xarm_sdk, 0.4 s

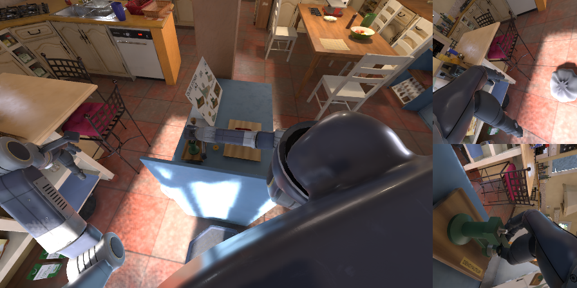R 594 -244 969, 45 -38 -81, 67 75 3, 13, tips 15 33 124, 24 61 125, 7 61 126, -10 43 56, -22 42 51. L 545 189 1209, 0 0 -100, -100 0 0, 96, tips 15 12 123, 21 -106 124, 4 -106 125, -13 -107 122, -28 -104 102. Base. Head -36 56. Camera 93 -43 1663, 46 -33 -83, -58 -81 0
right.set_servo_cartesian([593.9, -244.5, 968.6, 178.2, 36.2, 137.2])
right.set_gripper_position(112)
right.move_thumb(14.9, 33.4, 124.4)
right.move_index(24.0, 61.0, 125.4)
right.move_middle(6.9, 61.1, 125.7)
right.move_ring(-10.2, 42.5, 56.2)
right.move_little(-22.0, 41.7, 51.0)
left.set_servo_cartesian([545.5, 189.4, 1208.9, 179.9, 0.0, -90.0])
left.set_gripper_position(850)
left.move_thumb(15.0, 12.0, 123.1)
left.move_index(21.1, -105.7, 124.2)
left.move_middle(4.0, -106.2, 125.3)
left.move_ring(-12.6, -106.9, 121.5)
left.move_little(-28.2, -104.4, 102.2)
base.move(0.0, 0.0, 0.0)
head.move(-35.5, 55.6)

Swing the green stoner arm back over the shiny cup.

right.set_servo_cartesian([594.3, -244.3, 968.6, 178.2, 36.1, 137.7])
right.set_gripper_position(151)
right.move_thumb(15.0, 30.9, 124.7)
right.move_index(23.7, 63.9, 125.6)
right.move_middle(6.6, 63.9, 125.8)
right.move_ring(-10.6, 42.0, 56.6)
right.move_little(-21.6, 41.8, 51.2)
left.set_servo_cartesian([545.4, 189.4, 1208.9, 179.9, 0.0, -90.0])
head.move(-35.4, 55.6)
